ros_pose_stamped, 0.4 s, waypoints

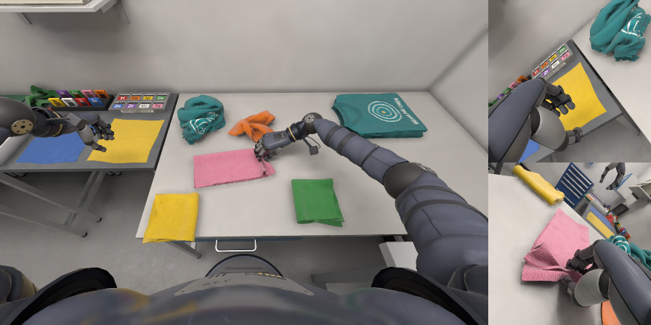R 539 -82 838, -4 29 -96, -14 95 29, 2, tips 17 47 118, 21 64 125, 4 62 123, -12 62 121, -28 64 109. L 485 430 1002, 0 0 -100, -100 0 0, 31, tips 15 -24 124, 21 -70 125, 4 -70 125, -12 -71 121, -28 -73 109. Base. Head 0 56. Camera 121 0 1428, 56 0 -83, 0 -100 0
right_pose: {position: {x: 0.5394, y: -0.0824, z: 0.8375}, orientation: {x: 0.074, y: -0.986, z: -0.148, w: 0.011}}
right_gripper: {position: 0.0017}
right_thumb: {thumb_x: 0.0171, thumb_y: 0.0466, thumb_z: 0.1184}
right_index: {index_x: 0.0214, index_y: 0.0641, index_z: 0.1248}
right_middle: {middle_x: 0.0042, middle_y: 0.0624, middle_z: 0.1235}
right_ring: {ring_x: -0.0121, ring_y: 0.0616, ring_z: 0.1213}
right_little: {little_x: -0.0276, little_y: 0.0638, little_z: 0.1088}
left_pose: {position: {x: 0.4847, y: 0.4301, z: 1.0023}, orientation: {x: 0.708, y: -0.706, z: 0.001, w: 0.001}}
left_gripper: {position: 0.0309}
left_thumb: {thumb_x: 0.0151, thumb_y: -0.0242, thumb_z: 0.1242}
left_index: {index_x: 0.0206, index_y: -0.0705, index_z: 0.1251}
left_middle: {middle_x: 0.0039, middle_y: -0.0698, middle_z: 0.1251}
left_ring: {ring_x: -0.0123, ring_y: -0.0706, ring_z: 0.1214}
left_little: {little_x: -0.0280, little_y: -0.0731, little_z: 0.1091}
base: {forward: 0.0000, left: 0.0000, turn_left: 0.000}
head: {pan: -0.001, tilt: 0.976}

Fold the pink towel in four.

right_pose: {position: {x: 0.5384, y: -0.0829, z: 0.8370}, orientation: {x: 0.077, y: -0.979, z: -0.188, w: 0.016}}
right_gripper: {position: 0.0000}
right_thumb: {thumb_x: 0.0206, thumb_y: 0.0718, thumb_z: 0.1049}
right_index: {index_x: 0.0199, index_y: 0.0389, index_z: 0.1153}
right_middle: {middle_x: 0.0041, middle_y: 0.0509, middle_z: 0.1210}
right_ring: {ring_x: -0.0121, ring_y: 0.0575, ring_z: 0.1213}
right_little: {little_x: -0.0276, little_y: 0.0586, little_z: 0.1088}
left_pose: {position: {x: 0.4848, y: 0.4302, z: 1.0022}, orientation: {x: 0.708, y: -0.706, z: 0.001, w: 0.001}}
left_gripper: {position: 0.0307}
left_thumb: {thumb_x: 0.0152, thumb_y: -0.0239, thumb_z: 0.1242}
left_middle: {middle_x: 0.0039, middle_y: -0.0696, middle_z: 0.1251}
left_ring: {ring_x: -0.0124, ring_y: -0.0712, ring_z: 0.1215}
left_little: {little_x: -0.0279, little_y: -0.0734, little_z: 0.1091}
